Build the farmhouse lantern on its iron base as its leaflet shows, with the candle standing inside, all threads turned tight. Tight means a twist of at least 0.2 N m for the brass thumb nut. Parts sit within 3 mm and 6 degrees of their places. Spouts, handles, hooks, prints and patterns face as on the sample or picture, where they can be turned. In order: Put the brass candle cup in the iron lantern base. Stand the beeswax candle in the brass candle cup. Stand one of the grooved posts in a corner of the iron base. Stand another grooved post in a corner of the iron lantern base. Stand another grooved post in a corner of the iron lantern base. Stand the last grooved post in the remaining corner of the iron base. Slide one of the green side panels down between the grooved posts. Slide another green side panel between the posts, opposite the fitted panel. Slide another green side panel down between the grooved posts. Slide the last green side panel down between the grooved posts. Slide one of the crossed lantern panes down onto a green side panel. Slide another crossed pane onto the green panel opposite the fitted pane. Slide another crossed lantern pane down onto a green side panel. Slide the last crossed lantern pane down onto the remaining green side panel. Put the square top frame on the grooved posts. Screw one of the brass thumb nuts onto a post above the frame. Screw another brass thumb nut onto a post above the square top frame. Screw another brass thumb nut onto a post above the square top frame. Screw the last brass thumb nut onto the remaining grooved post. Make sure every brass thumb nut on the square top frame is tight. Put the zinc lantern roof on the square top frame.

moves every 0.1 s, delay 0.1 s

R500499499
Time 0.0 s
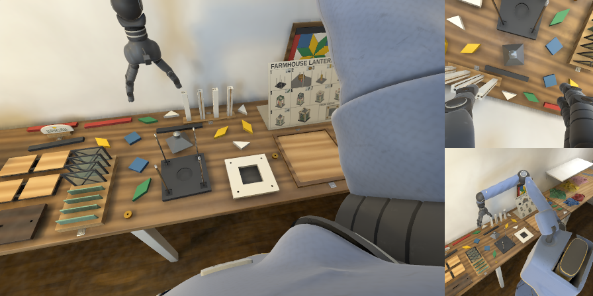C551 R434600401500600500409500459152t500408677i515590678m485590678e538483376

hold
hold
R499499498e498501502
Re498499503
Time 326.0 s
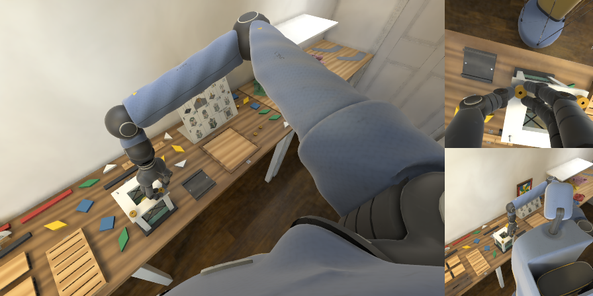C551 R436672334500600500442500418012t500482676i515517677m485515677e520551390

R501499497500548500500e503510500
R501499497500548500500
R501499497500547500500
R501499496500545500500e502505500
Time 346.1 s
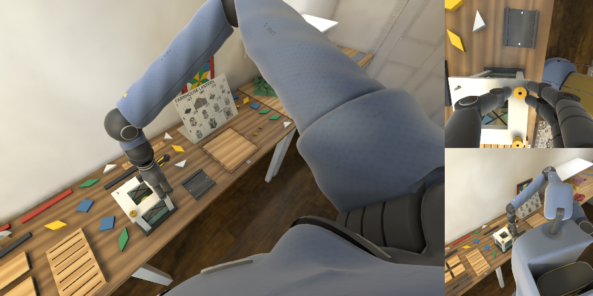C551 R436673334500600500578500438026t500475676i515524678m485523678e510527385

R499499498500451500500
R499499497500451499500
R499498497500451500500e492487494
R500499498500451500500
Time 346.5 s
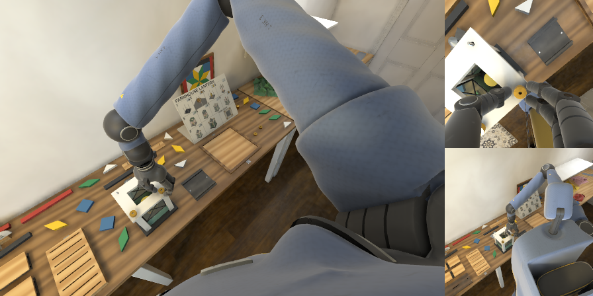C551 R436673333500600500600500508027t500475676i515524678m485524678e506521383

R500499498500451500500
R501499498500451500500e493486493
R500498498500451500500
R500498498500451500500
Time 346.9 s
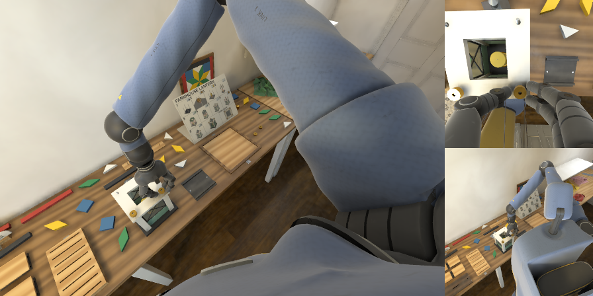C551 R436673333500600500567500574027t500475676i515524678m485524678e502515380

R500499498500451499500e493487494
R501499499500451499500
R500499499500451500500e492486492
R500499499500451500500
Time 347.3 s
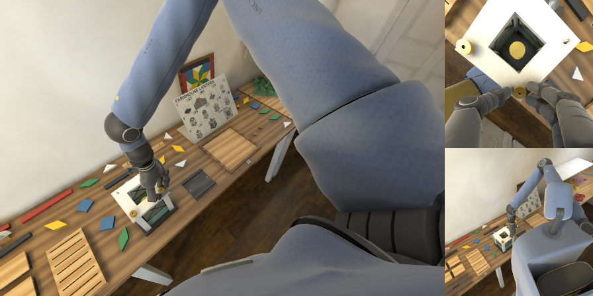C551 R437673333500600500499500600027t500475677i515524678m485524678e498508376

R500498499500451500500
R501499499500464500500e495490494
R500499499500484500500
hold
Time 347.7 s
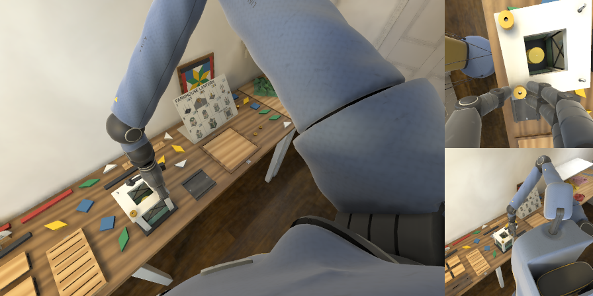C551 R437673333499600500442499581027t500475676i515524678m485524678e494503372

hold
R500499498t500505500i500494500m500495500
R501500497500501500500
R500500497500503500500t500505500i500494500m500495500
